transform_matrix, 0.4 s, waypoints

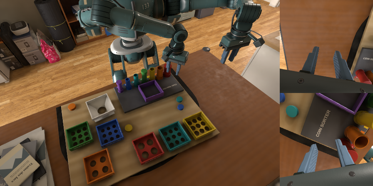R 354 143 118, 0 0 -100, -65 -76 0, 39. L 424 369 197, 1 1 -100, 10 -100 -1, 33. Base. Camera 913 -119 683, -63 9 -77, 21 98 -5
right matrix: 0.763 -0.646 0.001 0.354 -0.646 -0.763 -0.005 0.143 0.003 0.003 -1.000 0.118; gripper: 0.039
left matrix: 0.995 0.096 0.006 0.424 0.096 -0.995 0.006 0.369 0.006 -0.006 -1.000 0.197; gripper: 0.033
base: 0.000 0.000 0.000

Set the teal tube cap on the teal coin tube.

right matrix: 0.763 -0.646 -0.001 0.462 -0.646 -0.763 0.002 0.149 -0.003 -0.001 -1.000 0.057
left matrix: 0.995 0.096 0.006 0.424 0.096 -0.995 0.006 0.369 0.006 -0.006 -1.000 0.196
